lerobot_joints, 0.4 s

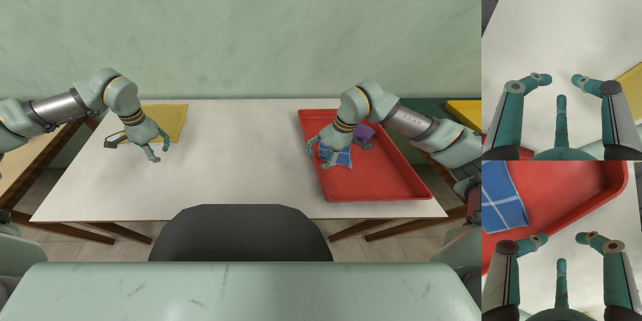R joints 70 56 -70 112 -140 120 74, 451 -298 113, 0 0 -100, -48 88 0, 51, tips 0 -33 146, 29 17 146, -29 17 146. L joints 86 57 -87 112 -128 111 95, 452 296 139, 0 0 -100, 24 97 0, 37, tips 0 26 146, 23 -13 146, -23 -13 147. Torso joints 334. Base. Head 0 54. Camera 98 -2 588, 58 0 -82, 0 -100 0
{"right_j1.pos": 70.2, "right_j2.pos": 55.7, "right_j3.pos": -69.8, "right_j4.pos": 112.0, "right_j5.pos": -139.9, "right_j6.pos": 119.9, "right_j7.pos": 74.2, "right_grip.pos": 36, "right_thumb_x.pos": 0.0, "right_thumb_y.pos": -33.3, "right_thumb_z.pos": 146.4, "right_index_x.pos": 29.2, "right_index_y.pos": 16.5, "right_index_z.pos": 146.4, "right_middle_x.pos": -29.4, "right_middle_y.pos": 16.7, "right_middle_z.pos": 146.2, "left_j1.pos": 85.9, "left_j2.pos": 57.1, "left_j3.pos": -86.5, "left_j4.pos": 112.2, "left_j5.pos": -128.3, "left_j6.pos": 110.7, "left_j7.pos": 95.2, "left_grip.pos": 26, "left_thumb_x.pos": 0.0, "left_thumb_y.pos": 26.3, "left_thumb_z.pos": 146.5, "left_index_x.pos": 23.2, "left_index_y.pos": -13.0, "left_index_z.pos": 146.2, "left_middle_x.pos": -22.6, "left_middle_y.pos": -13.4, "left_middle_z.pos": 146.6, "t1.pos": 333.7, "forward.pos": 0.0, "left.pos": 0.0, "turn_left.pos": 0.0, "pan.pos": 0.0, "tilt.pos": 54.4}

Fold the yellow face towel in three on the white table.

{"right_j1.pos": 70.2, "right_j2.pos": 55.8, "right_j3.pos": -69.8, "right_j4.pos": 112.0, "right_j5.pos": -139.8, "right_j6.pos": 119.8, "right_j7.pos": 74.2, "right_grip.pos": 36, "right_thumb_x.pos": 0.0, "right_thumb_y.pos": -33.6, "right_thumb_z.pos": 146.5, "right_index_x.pos": 29.6, "right_index_y.pos": 16.6, "right_index_z.pos": 146.5, "right_middle_x.pos": -29.7, "right_middle_y.pos": 16.8, "right_middle_z.pos": 146.3, "left_j1.pos": 85.9, "left_j2.pos": 57.0, "left_j3.pos": -86.5, "left_j4.pos": 112.2, "left_j5.pos": -128.3, "left_j6.pos": 110.8, "left_j7.pos": 95.3, "left_grip.pos": 26, "left_thumb_x.pos": 0.0, "left_thumb_y.pos": 26.7, "left_thumb_z.pos": 146.8, "left_index_x.pos": 23.1, "left_index_y.pos": -12.9, "left_index_z.pos": 146.1, "left_middle_x.pos": -23.1, "left_middle_y.pos": -13.1, "left_middle_z.pos": 146.8, "t1.pos": 333.7, "forward.pos": 1.4, "left.pos": 119.0, "turn_left.pos": 0.1, "pan.pos": 0.1, "tilt.pos": 54.4}
